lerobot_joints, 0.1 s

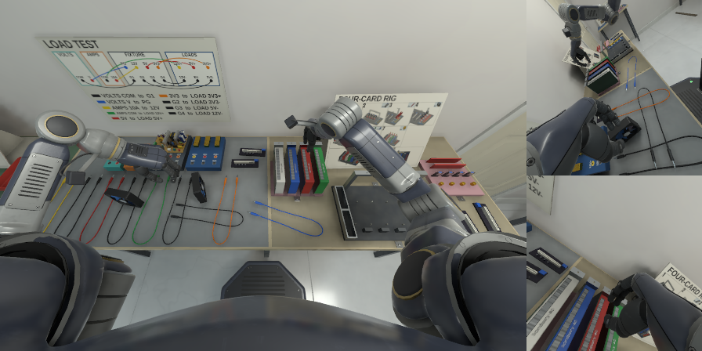R joints 41 59 -70 104 32 -91 48, 529 -160 182, -1 0 -100, 100 -7 -1, 22, tips 15 28 124, 24 65 125, 6 65 125, -10 40 66, -21 39 60. L joints 82 66 -73 100 102 -92 -62, 385 298 189, 1 0 -100, -20 98 -1, 23, tips 15 -28 124, 24 -65 125, 6 -66 125, -10 -40 66, -21 -39 60. Torso joints 620. Base. Head 0 57. Camera 103 1 647, 54 0 -84, 0 -100 0
{"right_j1.pos": 40.8, "right_j2.pos": 58.6, "right_j3.pos": -69.8, "right_j4.pos": 104.2, "right_j5.pos": 32.1, "right_j6.pos": -91.2, "right_j7.pos": 48.3, "right_grip.pos": 23, "right_thumb_x.pos": 14.9, "right_thumb_y.pos": 28.5, "right_thumb_z.pos": 124.5, "right_index_x.pos": 23.6, "right_index_y.pos": 65.2, "right_index_z.pos": 125.4, "right_middle_x.pos": 6.4, "right_middle_y.pos": 65.2, "right_middle_z.pos": 125.4, "right_ring_x.pos": -9.7, "right_ring_y.pos": 39.8, "right_ring_z.pos": 66.2, "right_little_x.pos": -20.9, "right_little_y.pos": 38.9, "right_little_z.pos": 59.6, "left_j1.pos": 81.8, "left_j2.pos": 65.8, "left_j3.pos": -73.3, "left_j4.pos": 99.5, "left_j5.pos": 101.7, "left_j6.pos": -92.4, "left_j7.pos": -61.7, "left_grip.pos": 24, "left_thumb_x.pos": 14.8, "left_thumb_y.pos": -27.8, "left_thumb_z.pos": 124.4, "left_index_x.pos": 23.6, "left_index_y.pos": -65.3, "left_index_z.pos": 125.3, "left_middle_x.pos": 6.4, "left_middle_y.pos": -65.5, "left_middle_z.pos": 125.1, "left_ring_x.pos": -10.0, "left_ring_y.pos": -39.8, "left_ring_z.pos": 66.4, "left_little_x.pos": -21.4, "left_little_y.pos": -38.8, "left_little_z.pos": 59.6, "t1.pos": 619.7, "forward.pos": 0.0, "left.pos": 0.0, "turn_left.pos": 0.0, "pan.pos": -0.1, "tilt.pos": 57.3}

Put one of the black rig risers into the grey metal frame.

{"right_j1.pos": 31.4, "right_j2.pos": 59.7, "right_j3.pos": -69.9, "right_j4.pos": 96.3, "right_j5.pos": 29.3, "right_j6.pos": -88.6, "right_j7.pos": 52.4, "right_grip.pos": 23, "right_thumb_x.pos": 15.0, "right_thumb_y.pos": 28.4, "right_thumb_z.pos": 124.5, "right_index_x.pos": 23.6, "right_index_y.pos": 65.1, "right_index_z.pos": 125.3, "right_middle_x.pos": 6.4, "right_middle_y.pos": 65.3, "right_middle_z.pos": 125.5, "right_ring_x.pos": -9.7, "right_ring_y.pos": 39.7, "right_ring_z.pos": 66.1, "right_little_x.pos": -20.6, "right_little_y.pos": 38.6, "right_little_z.pos": 59.8, "left_j1.pos": 84.2, "left_j2.pos": 67.9, "left_j3.pos": -71.7, "left_j4.pos": 98.1, "left_j5.pos": 106.5, "left_j6.pos": -99.7, "left_j7.pos": -69.9, "left_grip.pos": 24, "left_thumb_x.pos": 14.9, "left_thumb_y.pos": -27.2, "left_thumb_z.pos": 124.7, "left_index_x.pos": 23.6, "left_index_y.pos": -65.8, "left_index_z.pos": 125.4, "left_middle_x.pos": 6.3, "left_middle_y.pos": -64.9, "left_middle_z.pos": 125.0, "left_ring_x.pos": -10.0, "left_ring_y.pos": -39.7, "left_ring_z.pos": 66.4, "left_little_x.pos": -20.7, "left_little_y.pos": -38.9, "left_little_z.pos": 58.8, "t1.pos": 619.7, "forward.pos": 0.0, "left.pos": 0.0, "turn_left.pos": 0.0, "pan.pos": -0.2, "tilt.pos": 57.2}
